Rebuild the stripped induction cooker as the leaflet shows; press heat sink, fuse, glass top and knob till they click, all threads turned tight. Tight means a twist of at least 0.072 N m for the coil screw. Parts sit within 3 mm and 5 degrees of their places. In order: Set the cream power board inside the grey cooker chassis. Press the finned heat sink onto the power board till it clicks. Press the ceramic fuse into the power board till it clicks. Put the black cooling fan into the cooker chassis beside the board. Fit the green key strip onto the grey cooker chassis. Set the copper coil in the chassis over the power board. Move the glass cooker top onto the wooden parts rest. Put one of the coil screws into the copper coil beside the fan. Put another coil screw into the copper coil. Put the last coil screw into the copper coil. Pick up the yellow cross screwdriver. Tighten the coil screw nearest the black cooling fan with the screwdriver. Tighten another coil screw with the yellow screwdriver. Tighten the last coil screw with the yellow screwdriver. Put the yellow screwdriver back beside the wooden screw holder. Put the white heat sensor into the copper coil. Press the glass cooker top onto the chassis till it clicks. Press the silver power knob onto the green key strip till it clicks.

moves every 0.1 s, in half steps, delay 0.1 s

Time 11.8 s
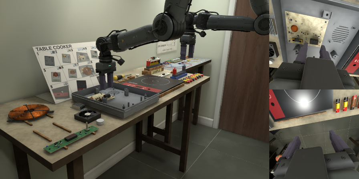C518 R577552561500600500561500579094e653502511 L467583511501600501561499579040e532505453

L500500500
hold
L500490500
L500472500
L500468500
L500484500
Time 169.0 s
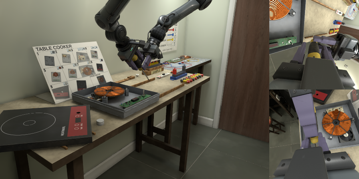C518 R508557513457571444421500561027e596470583 L506552511544570556543428555051e507464416

L500500500500500500460
L500500500500500500460
L500500500500500500460
hold
L500500500500500500463
hold
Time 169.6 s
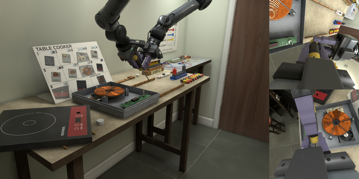C518 R508557513457571444421500561027e596470583 L506552511544570556543428555032e507464416

hold
hold
R500500500500500500519
hold
hold
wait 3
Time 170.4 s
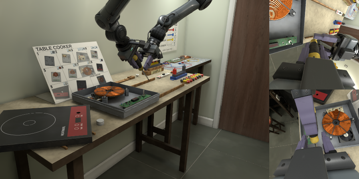C518 R508557513457571444421500561046e596470583 L506552511544570556543428555032e507464416

R508484512e506490523
R524458533
R528456538
R515478519
hold
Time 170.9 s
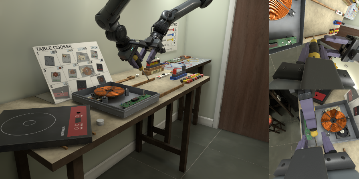C518 R513550519457571444421500561046e601467592 L507552511544570556543428555032e507464416

R498502498
hold
R508502514498500502500 L490498510483490505500
R517504538495502503500 L472496527453472512500
R526504556493504505500 L462492542436460516500
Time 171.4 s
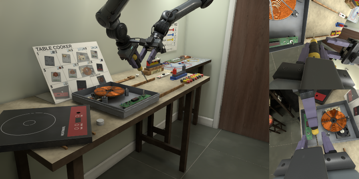C518 R515550522456570443421500561046e604467594 L504551513536580548539441570032e506465419

R527504560493504507500 L457488543433454522500
R528506558493504507500 L454486538434452526500
R528506556493504507500 L454484538435450531500e472500649
R528504558493504507500 L464488532452462528500e476486630
R528504558493504505500 L481500517477482514500e486486566
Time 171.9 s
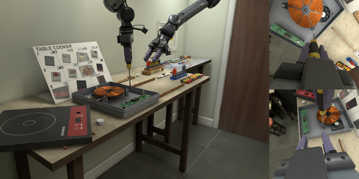C518 R522552537450563441423500564046e615467601 L493548524504600506511494599032e501467445

R529506554493504505500 L494510499e494492519
R529506552493502507500 L501508496
R528504558493502507500
R525504560493504505500 L500500500
R520504544495504503500
